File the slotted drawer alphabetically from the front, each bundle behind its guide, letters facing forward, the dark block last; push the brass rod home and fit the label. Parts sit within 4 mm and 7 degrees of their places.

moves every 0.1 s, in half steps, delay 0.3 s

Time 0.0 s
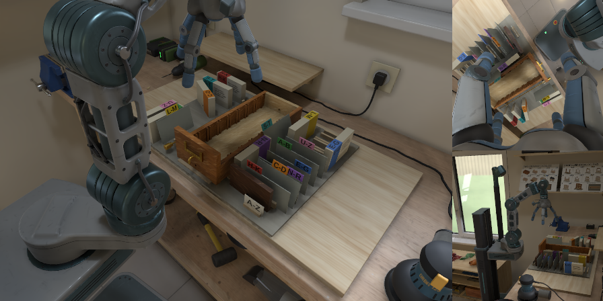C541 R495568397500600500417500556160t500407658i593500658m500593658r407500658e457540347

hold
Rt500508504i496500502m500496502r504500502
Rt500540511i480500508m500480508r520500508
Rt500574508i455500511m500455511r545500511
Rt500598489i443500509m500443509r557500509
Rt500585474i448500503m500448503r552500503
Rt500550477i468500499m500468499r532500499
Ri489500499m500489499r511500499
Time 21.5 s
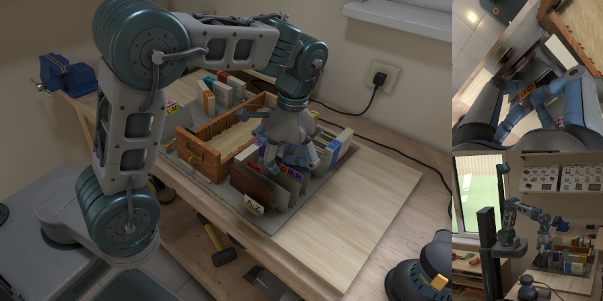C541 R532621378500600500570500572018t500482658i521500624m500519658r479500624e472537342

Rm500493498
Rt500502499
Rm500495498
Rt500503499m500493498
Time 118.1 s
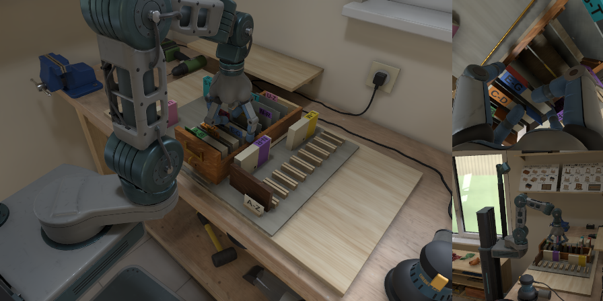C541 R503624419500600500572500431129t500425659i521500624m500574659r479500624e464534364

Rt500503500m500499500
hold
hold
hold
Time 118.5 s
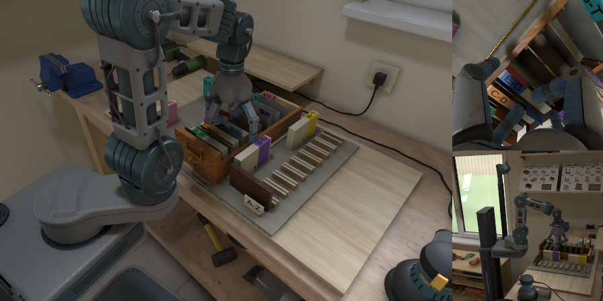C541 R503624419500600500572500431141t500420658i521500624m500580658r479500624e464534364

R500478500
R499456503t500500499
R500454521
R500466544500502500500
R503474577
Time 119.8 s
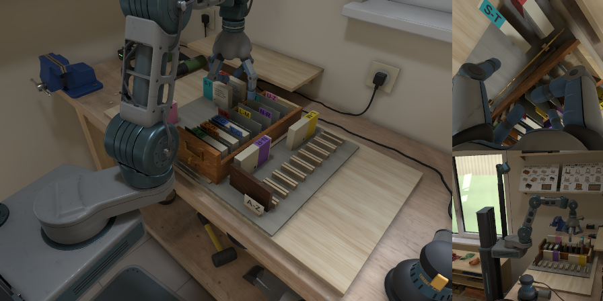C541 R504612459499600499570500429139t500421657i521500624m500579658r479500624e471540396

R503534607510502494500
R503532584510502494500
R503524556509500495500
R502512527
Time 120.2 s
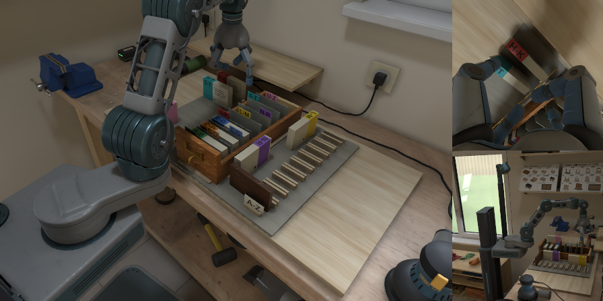C541 R505616484502600504569502427139t500421657i521500624m500579658r479500624e473551417

R502504508504500500500
hold
hold
R500510500492500502500
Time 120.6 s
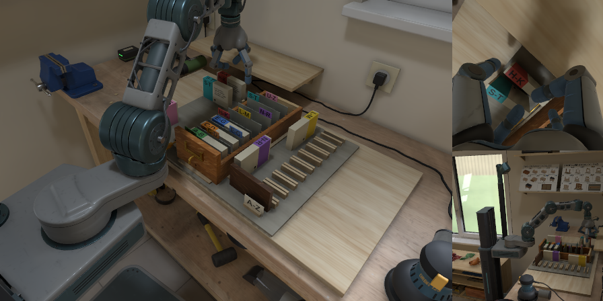C541 R505620492504600508568503427139t500421657i521500624m500579658r479500624e473554422

R501520502485500506500
R502530503487500505500
R503532501
R499520498498500501500
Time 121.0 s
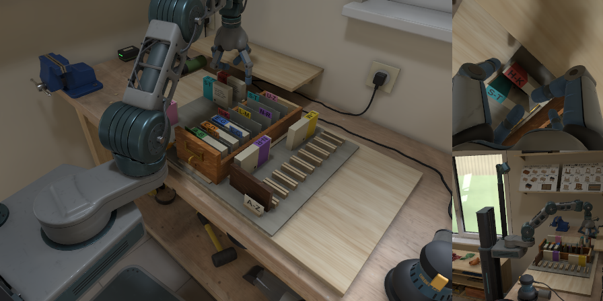C541 R506622492501600503568501427139t500421657i521500624m500579658r479500624e474557425

hold
hold
hold
Rt500509500m500492500
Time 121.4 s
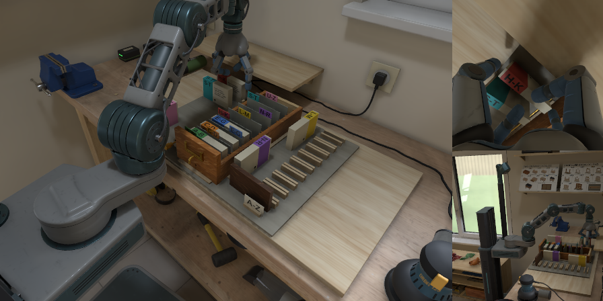C541 R506626492500600500568500427139t500421657i521500624m500579658r479500624e474560427

Rm500484502
Rm500484502
Rm500484501
Rt500502501m500484500
Rt500504501m500484500
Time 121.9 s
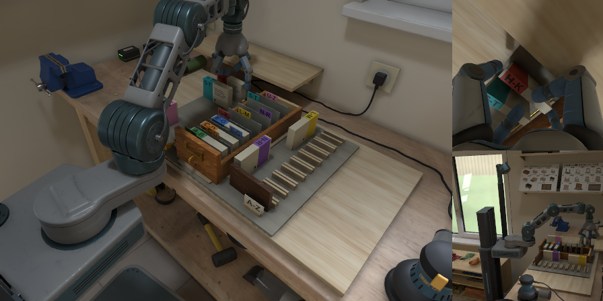C541 R506626492500600500568500427123t500429657i521500624m500571659r479500624e474560427

Rt500507502m500484500
Rt500511502m500484500
Rt500515501
Rt500517500
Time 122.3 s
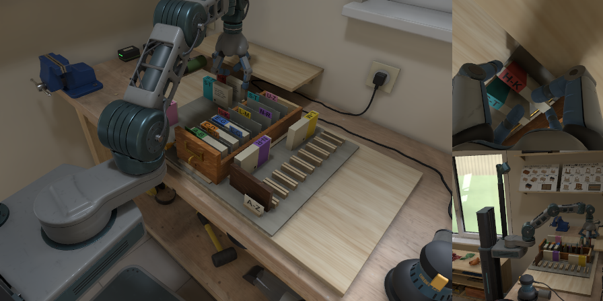C541 R506626492500600500568500427120t500426657i521500624m500565659r479500624e474560427

hold
hold
R498474492509500495500
R494448485518500492500
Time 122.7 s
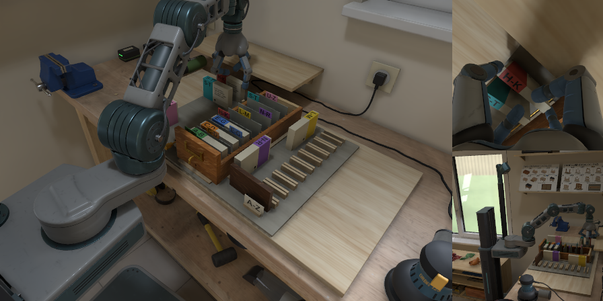C541 R506626492500600500568500427119t500429658i521500624m500567659r479500624e474560427

R494426474520500491500
R497420467515500494500
R501424446511498498500
R506430423507498500500
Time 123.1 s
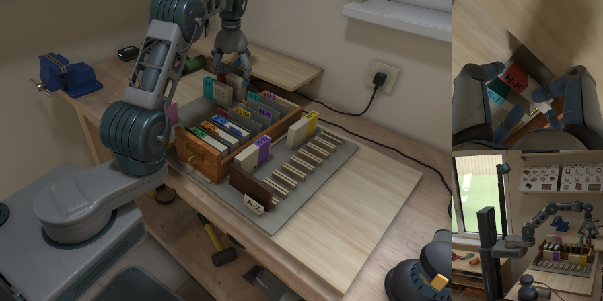C541 R505619490504600508568503427119t500430657i521500624m500568659r479500624e471551417

R508434410504498500500
R504442416
R501460434500500500500
R504478447e501488451
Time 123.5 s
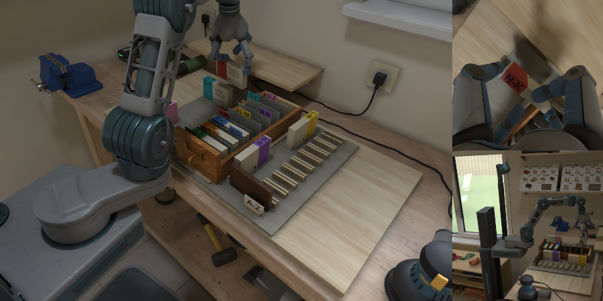C541 R506603477506598516569507428119t500430657i521500624m500568659r479500624e469541400

R508492438495498503500
R512498417491496508500
R513500400489496509500
R515500391491498508500
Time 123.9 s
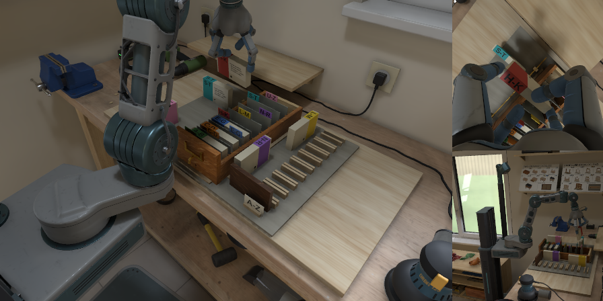C541 R506596464507598517570507429119t500430657i521500624m500568659r479500624e469537387

R513502388492498507500
R511502392495498507500
R508504414496498505500
R506510443496498505500
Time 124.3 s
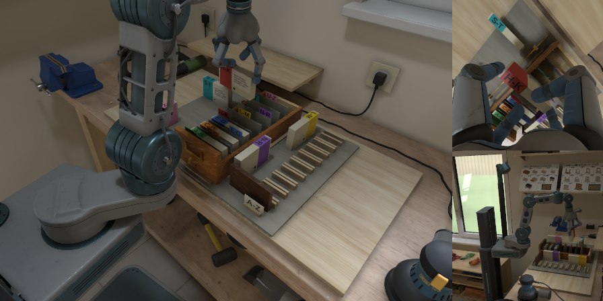C541 R509596442502599511571506430119t500430657i521500624m500568659r479500624e469535373

R504530475494498506500
R506548494492500507500
R504554502
R501548502
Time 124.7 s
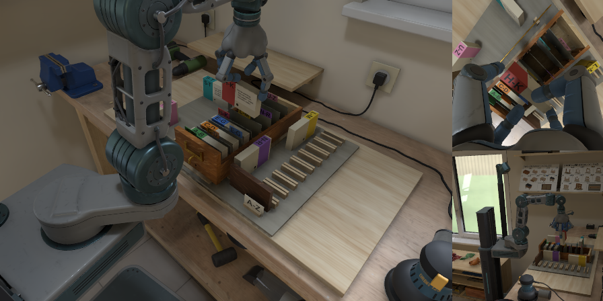C541 R511598426498600508572507431119t500430657i521500624m500569659r479500624e468534366

R500528500500500500500
hold
hold
hold
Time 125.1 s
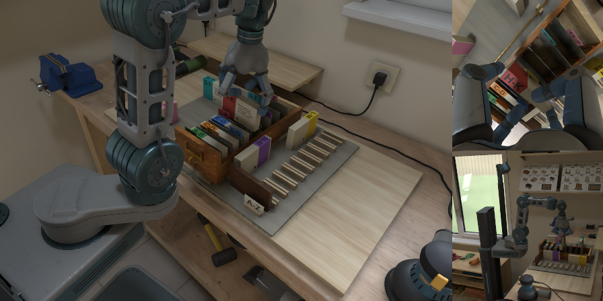C541 R511609426495600505572507431119t500430657i521500624m500569659r479500624e469535368

hold
hold
R499502498
R497504499
R499510498
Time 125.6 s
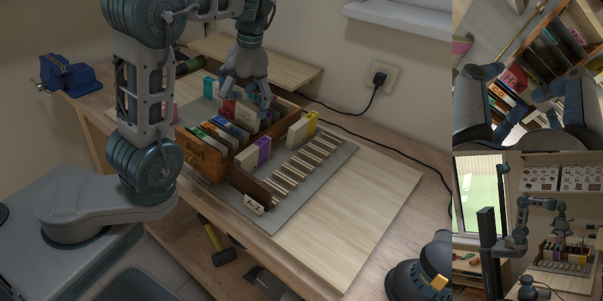C541 R511609426495600505572507431119t500430657i521500624m500569659r479500624e469535368

R502514496
R504516495
R504516495
R500520500499500498500
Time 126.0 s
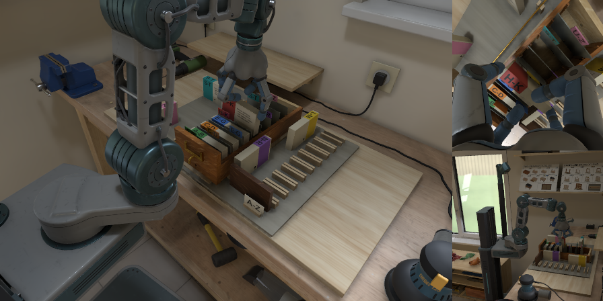C541 R511611425495600505572507431119t500430657i521500624m500569659r479500624e469535367

R496524505496502498500
R496528505495502496500
R496528505495500496500
R497526502497498495500
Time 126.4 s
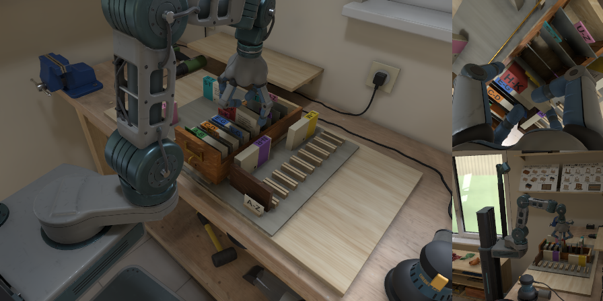C541 R511616425496600504571506430119t500430657i521500624m500569659r479500624e469535368

R497524502497500495500
R497518502
R498512501498500497500
hold
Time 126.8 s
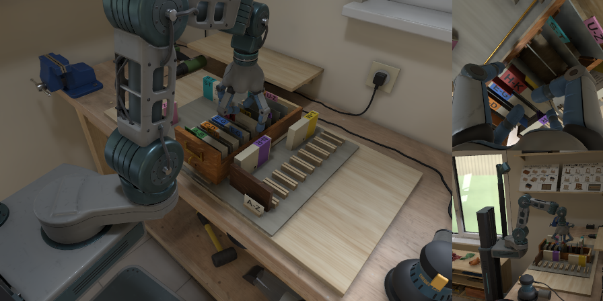C541 R511622426499600501572502430119t500430657i521500624m500569659r479500624e469535370

R500500500
hold
hold
Rt500489500m500508500
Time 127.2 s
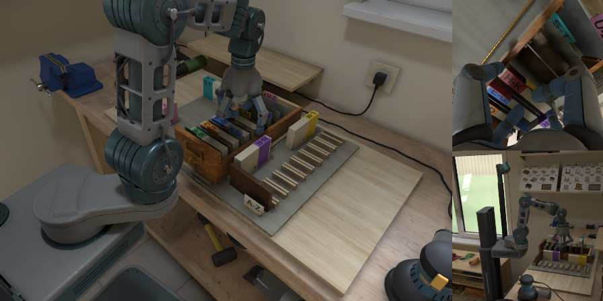C541 R511623426501600500572500430119t500430657i521500624m500569659r479500624e469535371

Rt500485499m500510499
Rt500483498m500511499
Rt500494499
Rt500504500m500502499
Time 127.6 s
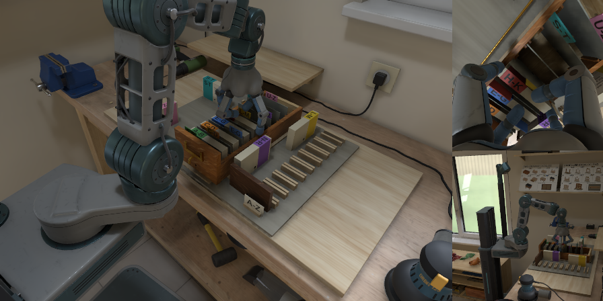C541 R511623426501600500572500430131t500422658i521500624m500572659r479500624e469535371

Rt500508501m500498499
Rt500507501
hold
hold
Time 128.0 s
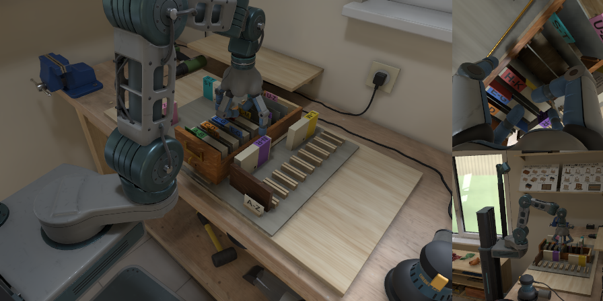C541 R511623426501600500572500430140t500420657i521500624m500578658r479500624e469535371

R500480500e503502494
R503462501498496501500
R512460500498486501500
R527470503500474500500
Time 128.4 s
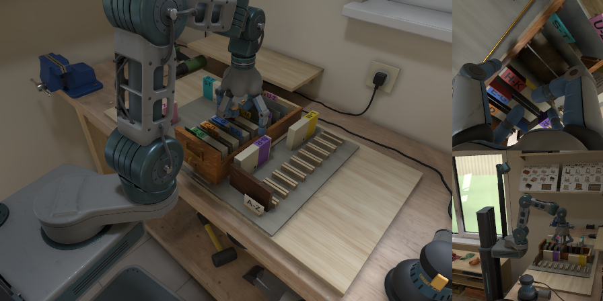C541 R511622426501600500572500430134t500423658i521500624m500576658r479500624e469535370

R549478504500454500500
R565480504500438500500
R575484505500428500500
R577488506500424500500
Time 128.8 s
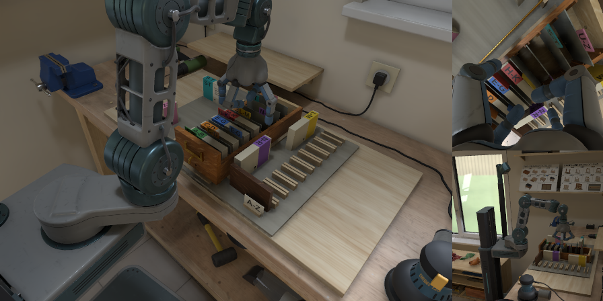C541 R516615426500600500584500446134t500423658i521500624m500576658r479500624e472536371

R579496505500424500500
R579504505500424500500
R579514505500424500500
R576524504501424497500
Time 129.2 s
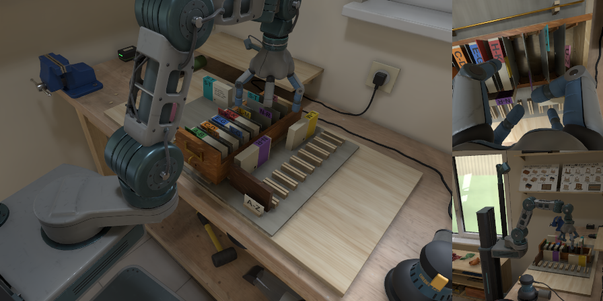C541 R533612427500600500600500498134t500423658i521500624m500576658r479500624e482541377

R570528505502428496500
R563524505502436496500
R549520504502452496500
R532518502501470497500
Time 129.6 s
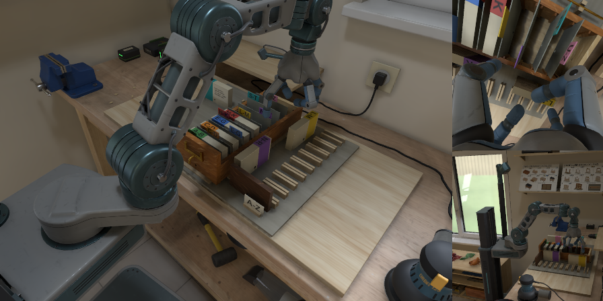C541 R549616428500600500586500551134t500423658i521500624m500576658r479500624e493548383

R513510499501486497500
R503504501
R500500500499500498500
hold
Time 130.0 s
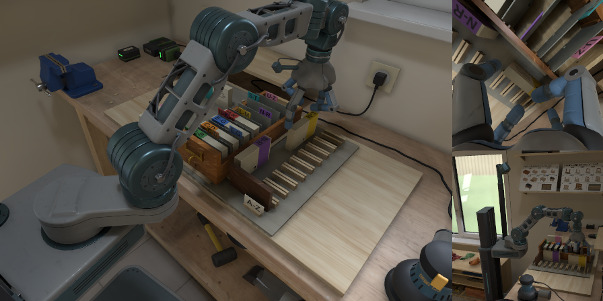C541 R557620429501600501570498571134t500423658i521500624m500576658r479500624e498553385

R498500501500500500500
hold
hold
Rt500496500m500505500
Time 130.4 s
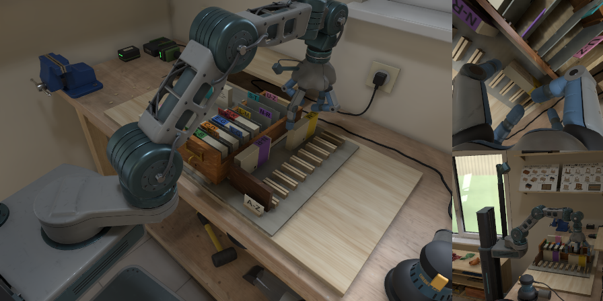C541 R557620429502600501570498572134t500423658i521500624m500576658r479500624e498553385

hold
Rm500504500
hold
hold
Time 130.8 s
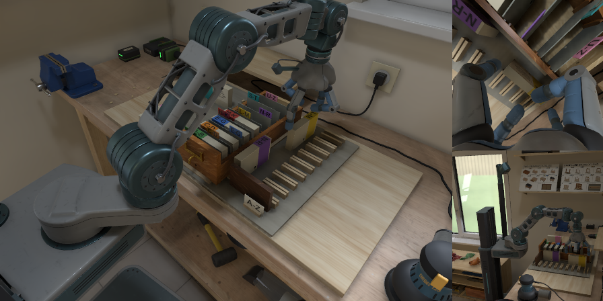C541 R557620429502600501570498572140t500420658i521500624m500579658r479500624e498553385

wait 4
R501512502498500501500
R503526501498500504500
R501530502
R500526500
R497514499
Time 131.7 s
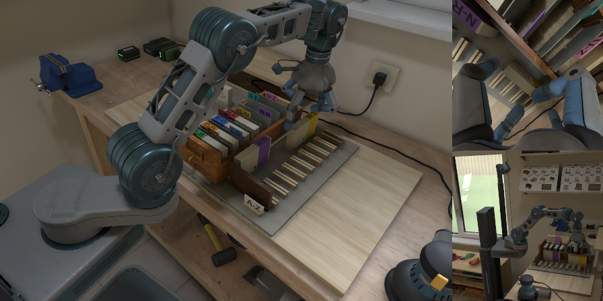C541 R557622429501600500570499572142t500419658i521500624m500581658r479500624e499554386

hold
R502500499
hold
R500500500
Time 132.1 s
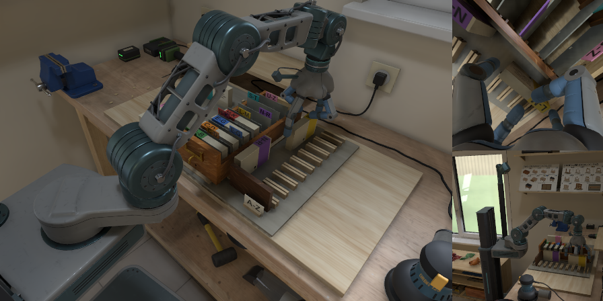C541 R557626429500600500570500572142t500419658i521500624m500581658r479500624e499554386

Re502506496
hold
hold
Rt500510500m500485502
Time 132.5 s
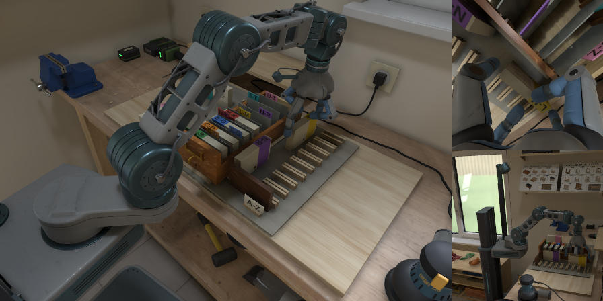C541 R557626429500600500570500572142t500419658i521500624m500581658r479500624e500555385

Rm500484502
Rm500484502
Rt500503500m500484501
Rt500503500m500484500
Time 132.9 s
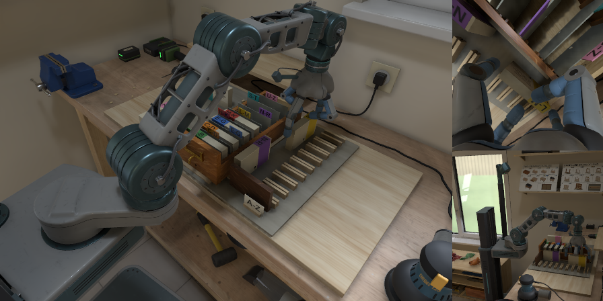C541 R557626429500600500570500572132t500424658i521500624m500575659r479500624e500555385

Rt500505500m500484500
Rt500509500m500484500
Rt500513500m500484500
Rt500516501m500484500
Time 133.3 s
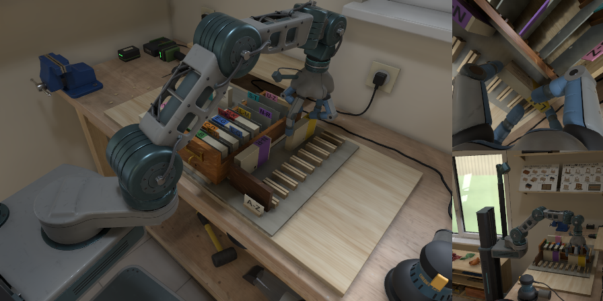C541 R557626429500600500570500572121t500426657i521500624m500566660r479500624e500555385

Rt500519501
hold
hold
R495470496503500494500
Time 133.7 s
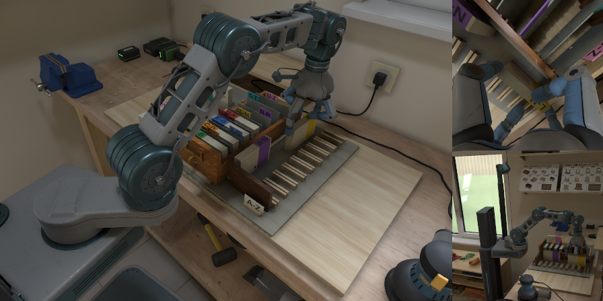C541 R557626429500600500570500572119t500428657i521500624m500566660r479500624e500555385

R490438494509498488500
R482418492509490488500
R474418495507480489500
R456422500505462488500
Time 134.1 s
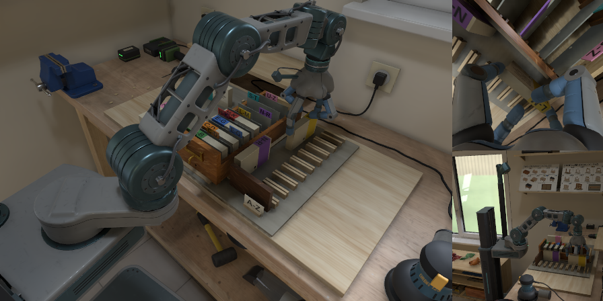C541 R557622429503600502570496572119t500431657i521500624m500569660r479500624e496551382

R438424501499442487500
R428436503495428487500
R428454507492424491500
R441472507492434493500
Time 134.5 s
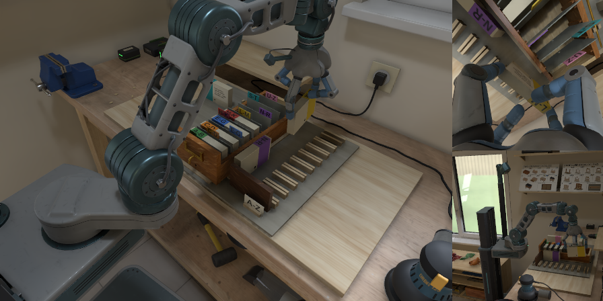C541 R549605428511599509552486584119t500431658i521500624m500569660r479500624e485542375

R453484507491444496500
R453496511487440498500
R445504516482432501500
R438506517480426502500
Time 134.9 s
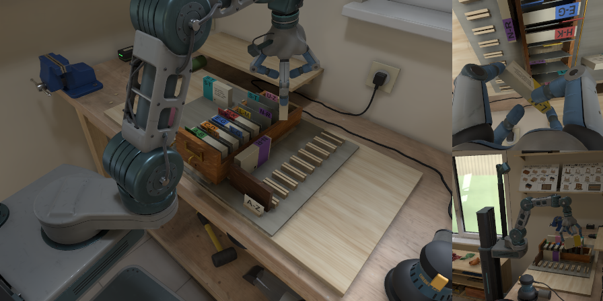C541 R536596429514598511503489599119t500431658i521500624m500569660r479500624e476538371

R439504515484426500500
R448502510487436498500
R458504508490450499500
R478524510490472503500
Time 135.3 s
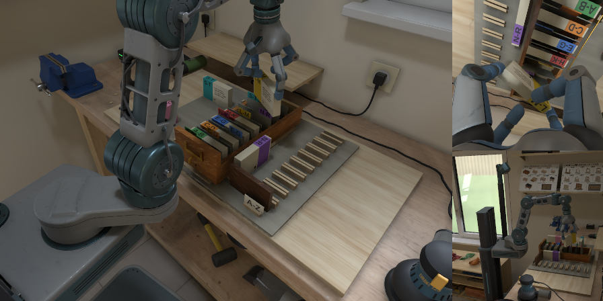C541 R524597432510599505453500588119t500431658i521500624m500569660r479500624e471537374

R494544510488490507500
R504554507490498506500e525512523
R504550507493500504500
R502528499
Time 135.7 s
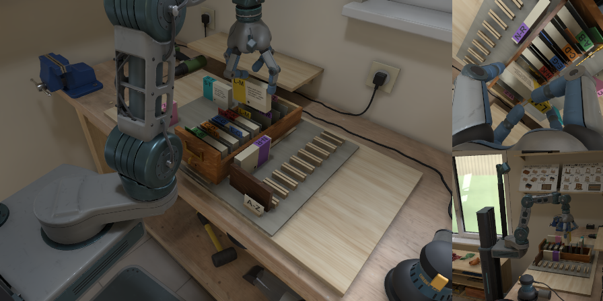C541 R516600434508600500429506570119t500431658i521500624m500569660r479500624e470537378

R500508500499500503500
hold
hold
hold
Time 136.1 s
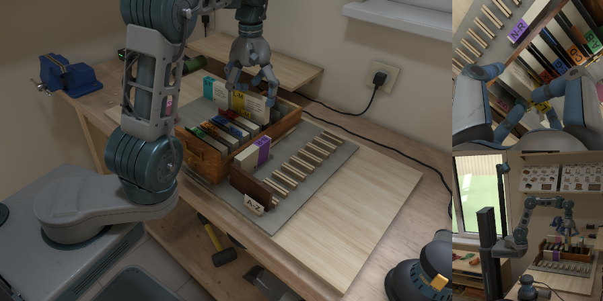C541 R517609435505600495428507569119t500431658i521500624m500569660r479500624e473538380

hold
R501502497
R502506496
R501510497
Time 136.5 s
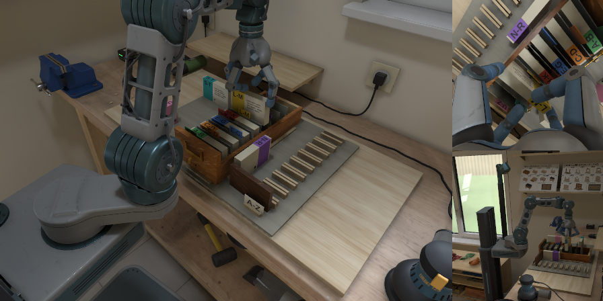C541 R517609435505600495428507569119t500431658i521500624m500569660r479500624e473538380

R498514501
R496516505
R495516503
R499520498
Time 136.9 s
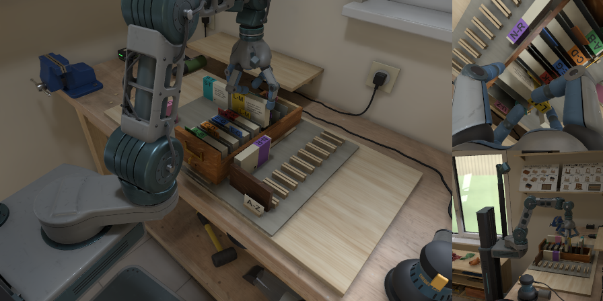C541 R517611434505600495428507569119t500431658i521500624m500569660r479500624e473538379

R504524495504500502500
R505526497505500504500
R504526495505500504500
R502526496505500504500
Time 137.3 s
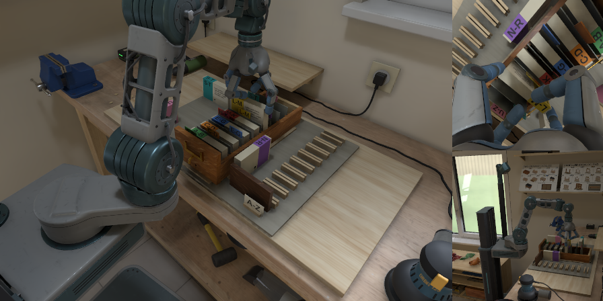C541 R517616435504600496428506569119t500431658i521500624m500569660r479500624e474539379

R502526496
R503518498504500502500
R502510499
R499504498
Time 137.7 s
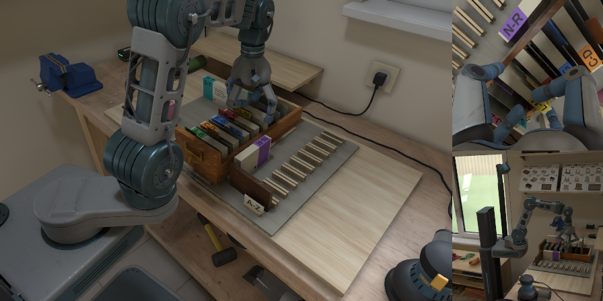C541 R517622434501600499428502569119t500431658i521500624m500569660r479500624e476539378

R499500498501500502500
hold
hold
R500500500t500487500m500507500
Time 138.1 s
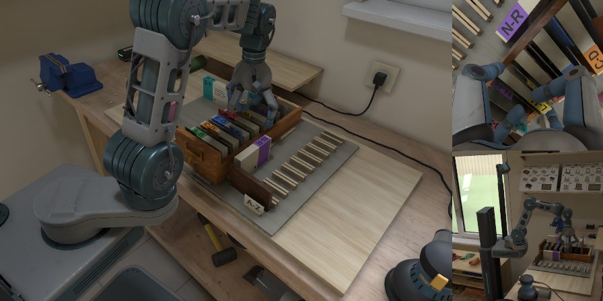C541 R517623434500600500428500569119t500431658i521500624m500569660r479500624e477539377

Rt500484499m500509499
Rt500482498m500511499
Rt500489498m500511498
Rt500499500m500506499
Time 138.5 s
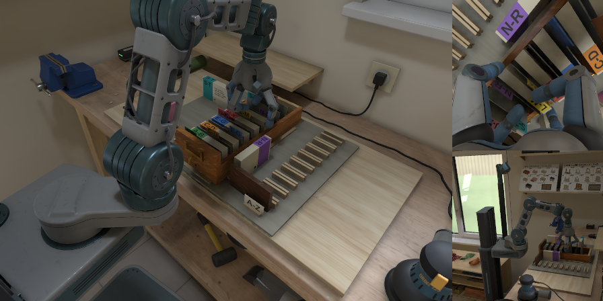C541 R518623434500600500428500569131t500422658i521500624m500573660r479500624e477539377

Rt500505501m500502499
Rt500506501
Rt500504501
hold
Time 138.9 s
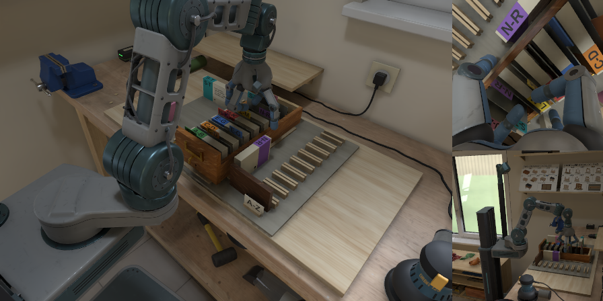C541 R518623434500600500428500569148t500415657i521500624m500582658r479500624e477539377

hold
R500482500500502500500
R501464497500504500500
R501464486500518500500
R501476474500536500500
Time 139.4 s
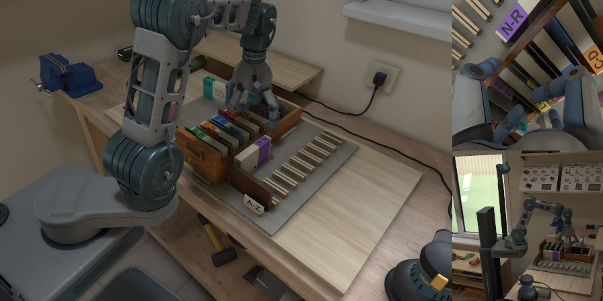C541 R518623434500600500428500570143t500419658i521500624m500581658r479500624e477539377

R504480456500558500500
R505482441500576500500
R504482435500586500500
R503482433498588501500
